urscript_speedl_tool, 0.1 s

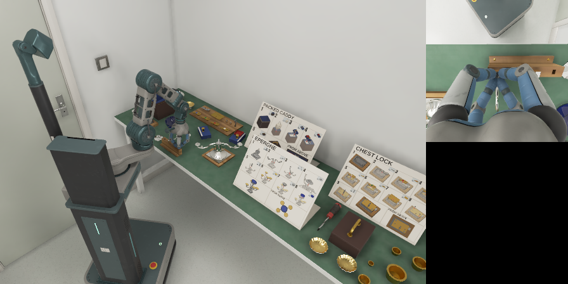R -202 1141 1430, -9 99 -9, -1 9 100, 7, tips 0 -16 157, 17 0 157, 0 10 154, -9 0 154. Base. Camera 2001, 0 62 79, 100 0 0

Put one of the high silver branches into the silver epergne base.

speedl(in_tool([0.007, -0.008, -0.038, 0.00, 0.00, 0.00]), a=5)
rq_move(255)
set_thumb([0.000, 0.000, 0.000])
set_index([0.000, 0.000, 0.000])
set_middle([0.000, 0.000, 0.000])
set_ring([0.000, 0.000, 0.000])
set_base([0.000, 0.000, 0.00])
